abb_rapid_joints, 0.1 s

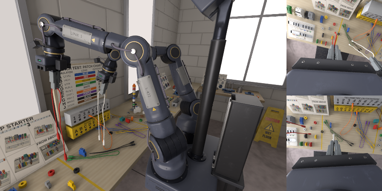R joints -47 39 2 66 -28 76 44, 482 110 446, 34 5 -94, 15 -99 0, 3. L joints -34 28 -60 53 7 95 -10, 514 333 521, 17 3 -99, 18 -98 0, 3. Torso joints 583. Base. Camera -71 631 679, 47 -82 -32, -86 -51 4
T_ROB_R: MoveAbsJ [-46.9,39.1,2.3,65.7,-28.2,75.6,43.9], vmax, fine, tool0;
T_ROB_R: g_MoveTo 2.8;
T_ROB_L: MoveAbsJ [-34.2,27.6,-60.4,53.4,6.8,94.5,-9.6], vmax, fine, tool0;
T_ROB_L: g_MoveTo 2.5;
Set_torso [582.8];
Set_base [0.0,0.0,0.0];

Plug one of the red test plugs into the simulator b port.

T_ROB_R: MoveAbsJ [-49.1,38.8,1.8,59.3,-28.9,81.2,43.8], vmax, fine, tool0;
T_ROB_R: g_MoveTo 0.0;
T_ROB_L: g_MoveTo 0.0;
Set_base [0.2,-0.1,0.0];
